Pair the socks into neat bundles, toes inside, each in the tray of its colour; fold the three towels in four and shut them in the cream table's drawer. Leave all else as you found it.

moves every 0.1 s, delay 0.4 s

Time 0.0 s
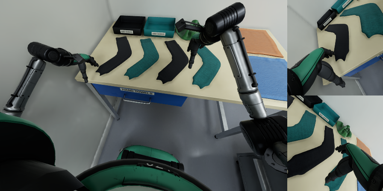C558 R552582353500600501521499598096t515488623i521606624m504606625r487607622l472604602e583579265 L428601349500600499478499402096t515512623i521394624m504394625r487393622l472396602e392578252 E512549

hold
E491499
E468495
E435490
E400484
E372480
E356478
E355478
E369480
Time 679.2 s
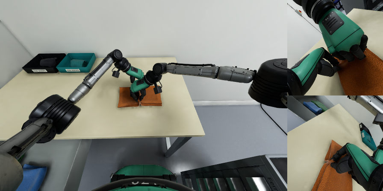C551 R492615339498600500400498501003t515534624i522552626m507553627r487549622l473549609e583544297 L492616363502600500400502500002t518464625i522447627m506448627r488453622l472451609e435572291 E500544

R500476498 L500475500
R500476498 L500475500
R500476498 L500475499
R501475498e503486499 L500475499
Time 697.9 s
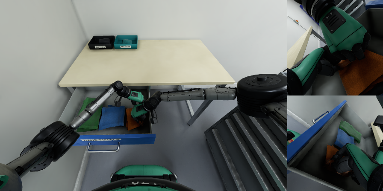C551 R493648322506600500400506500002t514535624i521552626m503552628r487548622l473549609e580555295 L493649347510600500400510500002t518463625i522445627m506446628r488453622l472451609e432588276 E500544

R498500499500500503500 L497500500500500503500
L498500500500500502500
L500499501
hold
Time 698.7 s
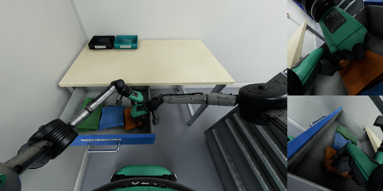C551 R490648322495600500400495499002t514535624i521552626m503553628r487548622l473549609e582560293 L490649347498600500400498500002t518463625i522446627m506447627r488453622l472451609e431587277 E500544

R502500499500500497500t502501499i500509500m501508497r499517501l499515501 L501499500500500497500t497501498i498495498m498492498r500485500l501488500
R502499500500500497500t502493500i499512500m501512499r500512500l500517500 L502499500500500497500t496509500i498489499m496488499r500482501l500484500
R502499500500500497500t502491500i499515499m502511498r501508499 L502500500500500497500t497511500i499488499m498490499r501489500l501489500
R502499500500500497500t501491501i499509498m501508499r501505499l501506499e496492504 L503500500500500497500t497510501i499492499m498492499r500495500l500492500
R502499500500500497500t500496500i500503499m501502499 L502500500500500497500t499504500i500498499m499498499
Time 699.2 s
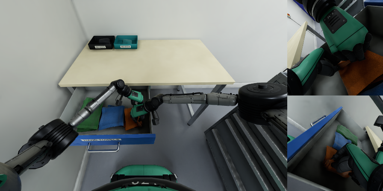C551 R490648322496600500400496499004t514536624i522554626m502555627r487552622l471553610e582560293 L490649347500600500400500500003t518463624i523444627m507445627r487449622l472447609e431587277 E500544

R502499501500500497500t500500501i500498500r500503500 L502500500500500497500t500499500i500502500m500501500
R502500500500500497500t500502500 L501500499500500497500t501498500
hold
hold
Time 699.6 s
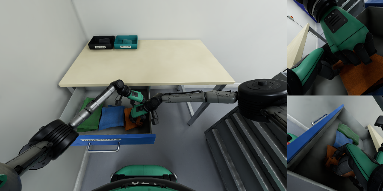C551 R491648322500600500400500499026t515527624i521568625m504567625r488564622l472568609e581558294 L491649347504600500400504500026t514473624i521432625m503433625r488435622l472433609e431587277 E500544

hold
R502499500500500499500 L502499500500500499500
R504499500500500497500 L504499500500500497500
R506498500500500494500 L506498500500500494500
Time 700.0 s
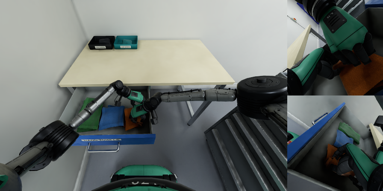C551 R492648322504600500400504499023t515528624i521566625m504566625r488566622l473568609e580556295 L492649347507600500400507500022t515472624i521434626m504434625r487435622l472432609e431588276 E500544

R506497500500500493500 L507497500500500493500
R506494500500500492500 L507495500500500492500
R506492500500500492500 L507493499500500492500
R505487500500500494500 L506488499500500494500e496500500
R504484500 L505484499
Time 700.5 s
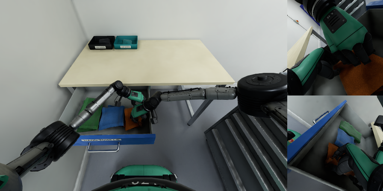C551 R494647322509600500400509499023t515528624i521566625m504566625r488566622l473568609e579554296 L494649347513599500401513500022t515472624i521434626m504435625r487435622l472432609e432588276 E500544

R504481500500500499500 L503481500500500499500
R504480500500501499500e506485501 L502480500
R504480500500502500500e507485500 L500481500500498501500
R504482500500503501500e509487499 L498482500500497502500
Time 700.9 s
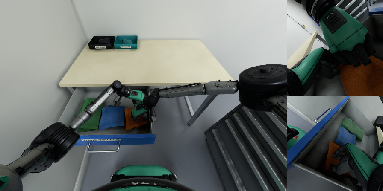C551 R496644322518598500402518499022t515528624i521566625m504566625r488566622l473568609e578549298 L497645347521598500402521500022t515472624i521435626m504435625r487435622l472432609e432589275 E500544

R505483500500503502500 L497483500500497502500
R505483500500503502500 L496483500500497503500
R506482500500503502500 L495483500500497503500
R507482500500503502500 L493483500499497503500
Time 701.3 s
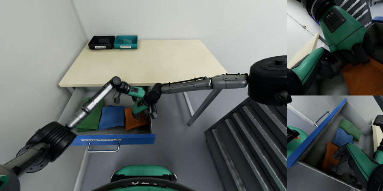C551 R498636322518598500402518501022t515528624i521566625m504566625r488566622l473568609e581544298 L497637347521598501402521498022t515472624i521435626m504435625r487435622l472432609e429588275 E500544

R507483501500503502500 L491484500499497502500
R507483501500503502500 L490483500500496502500
R507483501500503502500 L489484500500496503500
R508483501500503502500 L488484500500497503500
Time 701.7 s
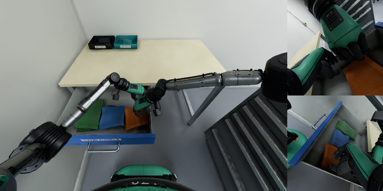C551 R500629322515599500401515506022t515528624i521566625m504566625r488566622l473568609e586540296 L495631347517599501402517494022t515472624i521435626m504435625r487435622l472432609e426587275 E500544

R508485500500503502500e511490494 L487486500500497503500
R507487500500503501500 L488488500
R506490500500502501500 L490491500499498501500
R504493501 L493494500499499501500
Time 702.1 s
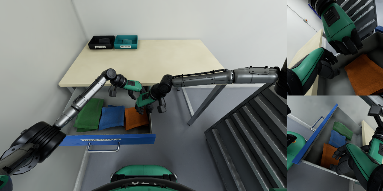C551 R503622323512599499401512510022t515528624i521566625m504566625r488566622l473568609e591537294 L491624347513599501402513489022t515472624i521435626m504435625r487435622l472432609e422586274 E500544

L496496500
hold
hold
L500500500
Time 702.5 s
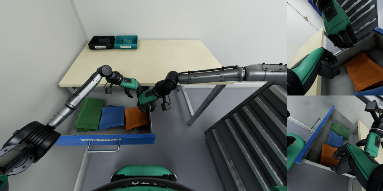C551 R506617323510599499401510513022t515528624i521566625m504566625r488566622l473568609e595533292 L487620347511599501402511486022t515472624i521435626m504435625r487435622l472432609e418584274 E500544

R500499499500501500500
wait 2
R500500500
R502499500t500494500i500506500m500506500r500506500l500506500 L498499499501498500500t500495500i500506500m500505500r500506500l500506500
R505498500500502500500t500488500i500511500m500511500r500511500l500511500 L495497499501496498500
